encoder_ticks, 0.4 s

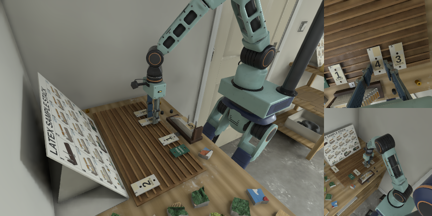R joints -2 38 -22 109 23 37 -33, 481 -128 37, 0 0 -100, -1 -100 0, 41. Torso joints 398. Base. Camera 832 460 533, -47 -69 -55, -85 52 7
2029,2481,1798,3288,2305,2470,1667,41,398,0,0,2048

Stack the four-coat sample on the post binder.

1975,2430,1746,3311,2304,2506,1792,32,398,0,0,2048
